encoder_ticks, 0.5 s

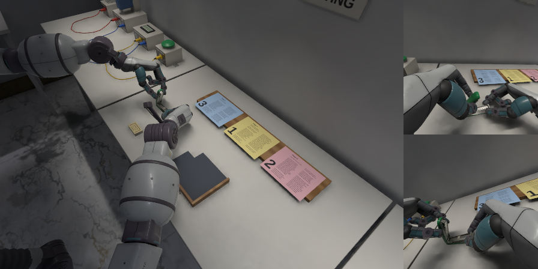R joints 41 14 -49 93 16 -36 81, 688 197 809, 8 82 -57, 99 -12 -3, 0, tips 22 43 153, 24 71 155, 9 55 79. L joints 32 53 -26 102 66 -41 36, 688 274 864, 4 -62 -79, -100 -6 -1, 7, tips 22 -39 153, 24 -76 155, 9 -56 79. Torso joints 514. Base. Camera 366 -424 1453, 41 53 -75, 79 -61 0
2516,2211,1487,3102,2229,1636,2968,0,22,43,153,24,71,155,9,55,79,2416,2646,1758,3211,2801,1582,2452,7,22,-39,153,24,-76,155,9,-56,79,514,0,0,2048

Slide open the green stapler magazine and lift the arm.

2516,2212,1487,3102,2229,1635,2968,0,24,56,149,26,58,150,9,55,79,2368,2641,1828,3111,3120,1614,2209,0,23,-50,150,26,-63,152,8,-56,79,514,0,0,2048
